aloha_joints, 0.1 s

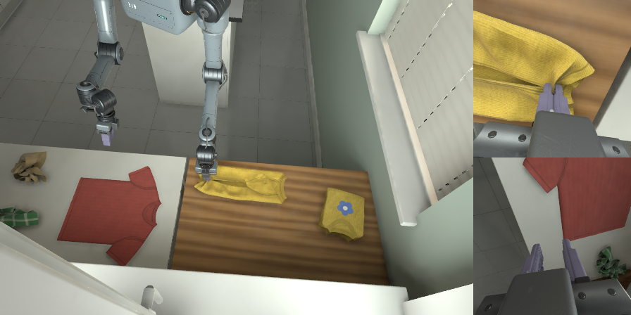R joints 14 -4 -25 90 -63 -98 -28, 454 -30 1010, 23 -8 -97, 89 42 18, 34. L joints -10 -4 23 84 0 -73 -1, 321 366 809, 0 0 -100, 39 -92 0, 5. Torso joints 648. Base. Camera 907 753 2093, -49 -21 -84, -46 89 5
[-0.166, -0.075, 0.401, 1.461, 0.005, -1.282, -0.012, 0.05, 0.243, -0.065, -0.428, 1.564, -1.094, -1.709, -0.484, 0.36, 0.648, 0.000, 0.000, 0.000]

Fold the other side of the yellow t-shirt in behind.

[-0.185, -0.073, 0.400, 1.526, 0.008, -1.331, -0.013, 0.06, 0.244, -0.065, -0.429, 1.563, -1.094, -1.709, -0.484, 0.36, 0.648, 0.000, 0.000, 0.000]
